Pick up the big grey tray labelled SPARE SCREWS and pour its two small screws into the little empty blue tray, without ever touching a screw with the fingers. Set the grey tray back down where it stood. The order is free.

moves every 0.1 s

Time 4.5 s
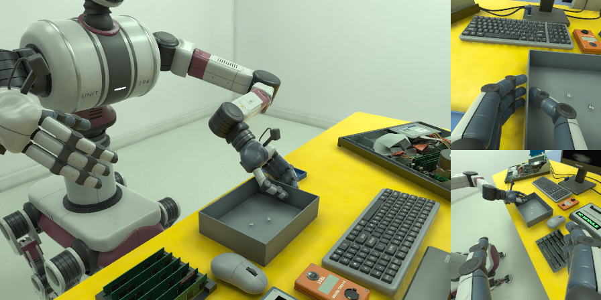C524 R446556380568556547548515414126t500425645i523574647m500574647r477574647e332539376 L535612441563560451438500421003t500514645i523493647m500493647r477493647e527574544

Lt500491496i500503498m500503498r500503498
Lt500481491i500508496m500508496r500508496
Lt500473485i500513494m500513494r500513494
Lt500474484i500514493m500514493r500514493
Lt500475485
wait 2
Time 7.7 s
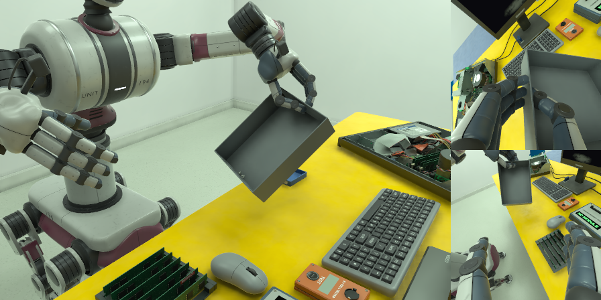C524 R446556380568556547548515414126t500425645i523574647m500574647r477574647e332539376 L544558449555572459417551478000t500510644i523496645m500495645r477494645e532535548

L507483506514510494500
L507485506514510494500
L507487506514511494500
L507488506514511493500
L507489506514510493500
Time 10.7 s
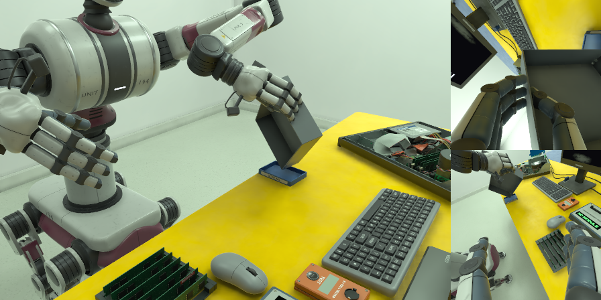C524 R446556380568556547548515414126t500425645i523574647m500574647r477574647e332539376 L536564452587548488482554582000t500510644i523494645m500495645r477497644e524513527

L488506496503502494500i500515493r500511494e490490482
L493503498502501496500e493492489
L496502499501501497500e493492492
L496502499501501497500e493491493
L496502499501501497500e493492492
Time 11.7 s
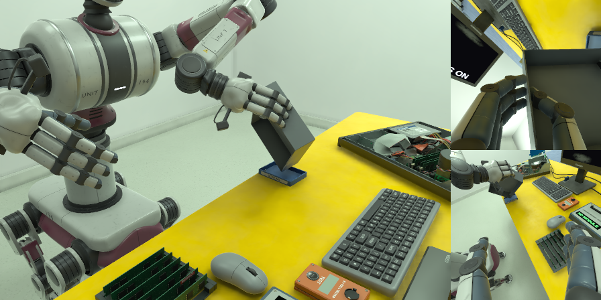C524 R446556380568556547548515414126t500425645i523574647m500574647r477574647e332539376 L531567450592537485492554584000t500510644i523493646m500495645r477497644e517506517

L496501498501501497500e493494492
L495500499501501497500e491491492
L496501499501501497500t500475485i500516492r500510495e492493492
L497502499501501497500e494495493
L496502499501502497500
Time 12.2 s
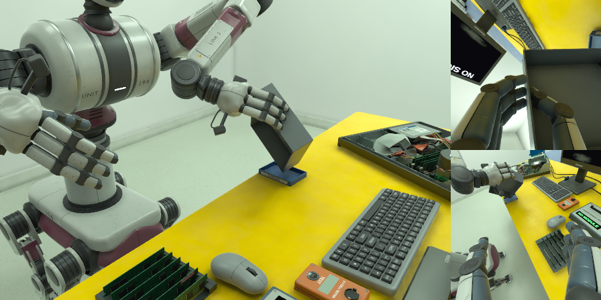C524 R446556380568556547548515414126t500425645i523574647m500574647r477574647e332539376 L529567449593533483496554584000t500510644i523493646m500495645r477497644e514503513

L496501499501502497500
L496500500501501497500
L497502499501501497500
L496502498501501497500
L496502499501501497500e494499492
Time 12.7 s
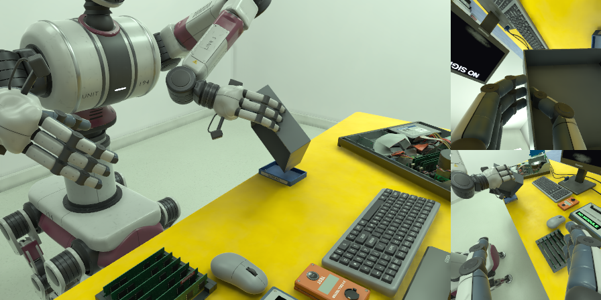C524 R446556380568556547548515414126t500425645i523574647m500574647r477574647e332539376 L527568449594528481501553585000t500510644i523493646m500495645r477497644e512504509

L496501499501501497500e493495493
L496501499501501497500e490494491
L496503499501502497500e490494491
L497501499501502497500e492496493
L496501499501501497500i500517492
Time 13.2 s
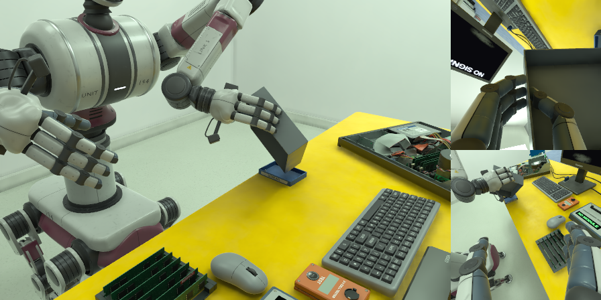C524 R446556380568556547548515414126t500425645i523574647m500574647r477574647e332539376 L526569448595523479506552585000t500510644i523493646m500495645r477497644e508501505

L497501499501501497500
L497502499501501497500
L498501500
hold
hold
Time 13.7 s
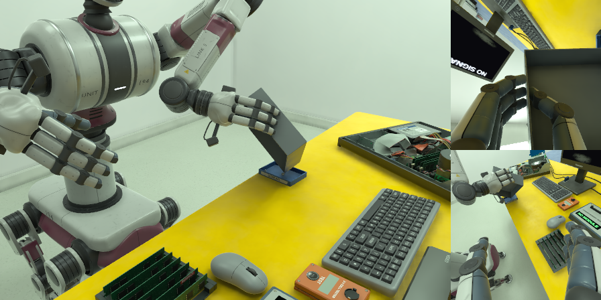C524 R446556380568556547548515414126t500425645i523574647m500574647r477574647e332539376 L525570448595520478509552585000t500510644i523493646m500495645r477497644e507502503

hold
Li500518491r500509496
L500497500
L501492500
L502484500499500500500
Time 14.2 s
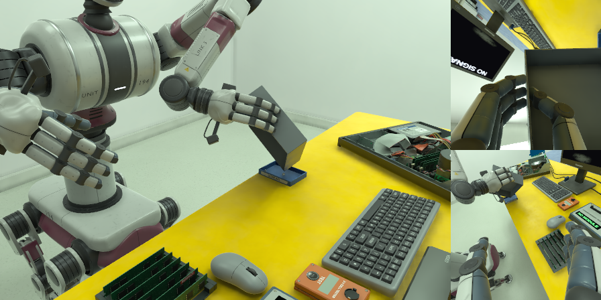C524 R446556380568556547548515414126t500425645i523574647m500574647r477574647e332539376 L525567448595520478508552585000t500510644i523493646m500495645r477497645e507501504

L502478500496498502500
L501474499492496505500
L502470498487495508500
L503470498485494509500
L503474498484493510500e508495520
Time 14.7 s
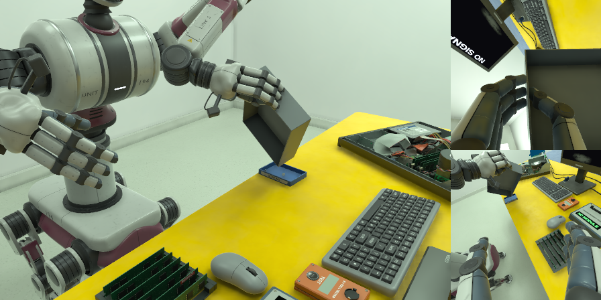C524 R446556380568556547548515414126t500425645i523574647m500574647r477574647e332539376 L526554447594527481495568573000t500510644i523494646m500495645r477497645e508495513

L503480497485493510500e509499517
L503484498485493510500e508502513
L503488498484493509500
L503490498484493509500
L502493498484494510500
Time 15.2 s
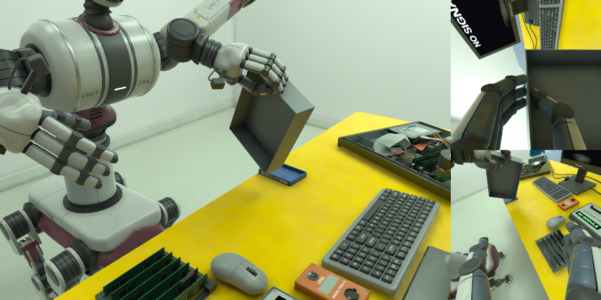C524 R446556380568556547548515414126t500425645i523574647m500574647r477574647e332539376 L528547446591538483473584548000t500510644i523494646m500495645r477497645e512496520

L503496498485494510500
L503497498485494510500
L503497498484493510500
L502498499484493510500e509510507
L503500499484493510500
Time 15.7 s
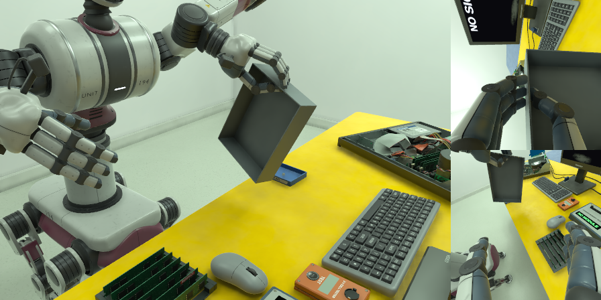C524 R446556380568556547548515414126t500425645i523574647m500574647r477574647e332539376 L529546445585549481454587518000t500510644i523495645m500495645r477496645e515499524

L503502498484494510500
L503502498484494510500
L503505499484493510500t500475486i500515492r500512494
L503508498484493510500
L503510498484493510500
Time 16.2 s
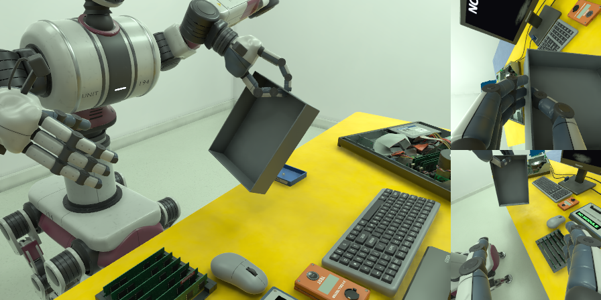C524 R446556380568556547548515414126t500425645i523574647m500574647r477574647e332539376 L531549444579557475439578486000t500510644i523496645m500495645r477495646e520504529

L503511499484494510500e511517509
L503512499484494510500e511519509
L503515499484494511500
L502517498484493511500
L503521499484493510500i500512493r500514493
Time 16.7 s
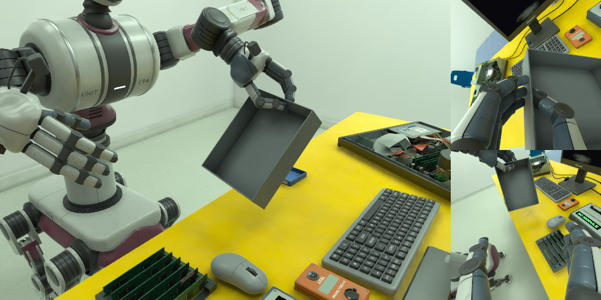C524 R446556380568556547548515414126t500425645i523574647m500574647r477574647e332538376 L532557443571562467430558458000t500510644i523497644m500496645r477494646e525513533

L504523499484493510500
L503525499484494511500
L502527499484494511500
L502531499484493510500e510530510
L503535499484493510500t500474485i500511495r500515492
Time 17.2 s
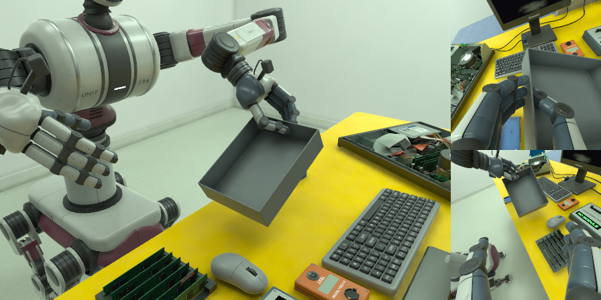C524 R446556380568556547548515414126t500425645i523574647m500574647r477574647e332538376 L533572442565562457429530436000t500510644i523497644m500496645r477494646e530525538

L503538499483494510500
L503540499483494510500e507548513
L501546499484494510500e504576514
L502549499487494509500e497584515
L503547501491496506500e492570514
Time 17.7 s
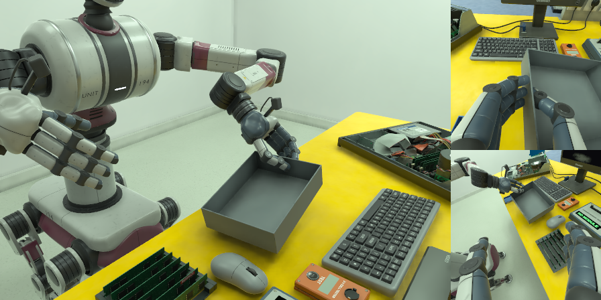C524 R447556380568556547548515414126t500425645i523574647m500574647r477574647e332539376 L535595441560560448434501425000t500510644i523498644m500495645r477493646e532556544

L501540501494498503500e491548510
L500535500e492533506
L500527499e493522504
L499520500e495515503
L499514500
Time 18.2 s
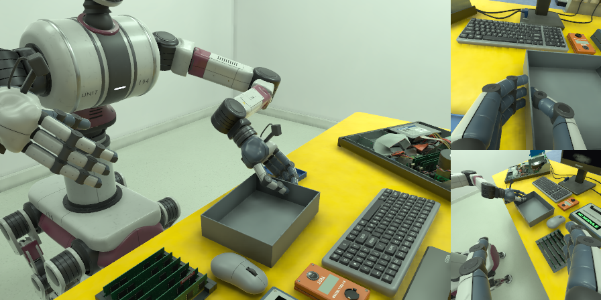C524 R446556380568556547548515414126t500425645i523574647m500574647r477574647e332538376 L535610441560559446435497424000t500510644i523495645m500495645r477496645e528572547

L500510500
Li500514493r500513494
hold
L500501500
L500501500501501500500
